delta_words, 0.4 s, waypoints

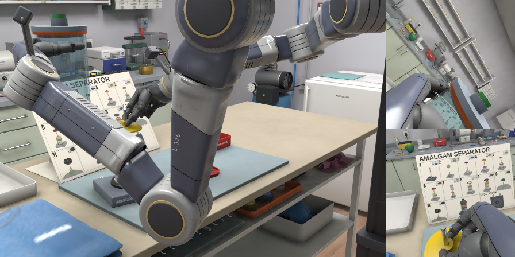R -173 300 1115, -60 76 -25, -39 -1 92, 8, tips 16 30 124, 16 61 125, 7 44 65, -10 42 58, -22 41 52. L -282 90 930, 38 -12 92, 92 0 -39, 94, tips 15 7 125, 20 -101 125, 4 -102 126, -13 -102 122, -28 -103 103. Base. Camera 515, 0 28 96, 100 0 0

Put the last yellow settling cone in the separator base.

R down 36 tipaway 0 close 8t501506499i501493498m500500500r500500500l501500501 L up 2 tipaway 0 close 15t502462502i501517503m500512501r500506501l500499500 B500500500
